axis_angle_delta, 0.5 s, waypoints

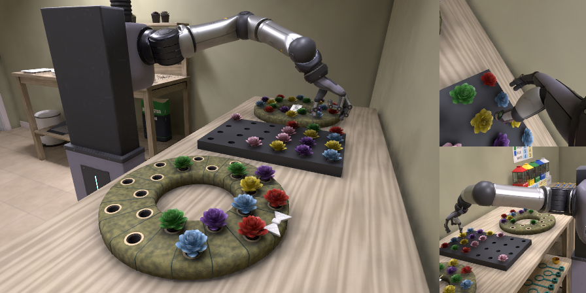R 116 -678 964, 0 0 -100, 18 -98 0, 59, tips 13 3 105, 20 75 105, 5 75 105, -8 34 55. Base. Camera -698 -695 1177, 84 38 -39, 41 -91 1

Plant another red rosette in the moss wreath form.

position: 5.9 -3.1 -3.0; rotation: -0.01 0.01 1.00 8.1; gripper: 5.9; thumb: 0.0 -0.1 0.0; index: 0.0 0.0 0.0; middle: 0.1 0.0 0.0; ring: 0.0 0.0 -0.1
base: 0.0 0.0 0.0
